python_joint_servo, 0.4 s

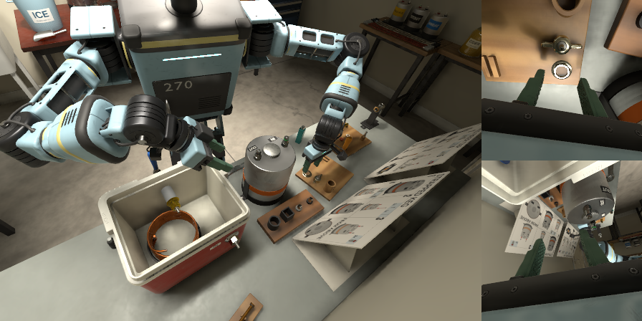R joints 99 32 -65 105 100 -69 160, 467 2 1103, 0 70 -71, -100 0 0, 56. L joints 104 75 -113 116 75 -65 -120, 374 393 824, -1 0 -100, 26 -97 0, 53. Torso joints 457. Base. Camera 835 -103 1542, -60 25 -76, 32 95 6
right.servo_j([1.720, 0.557, -1.134, 1.828, 1.747, -1.197, 2.784])
right.gripper.move(0.056)
left.servo_j([1.809, 1.301, -1.965, 2.016, 1.308, -1.138, -2.102])
left.gripper.move(0.053)
torso.move(0.457)
base.move(0.000, 0.000, 0.000)

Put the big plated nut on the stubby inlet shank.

left.servo_j([1.741, 1.259, -1.980, 1.961, 1.268, -1.066, -2.090])
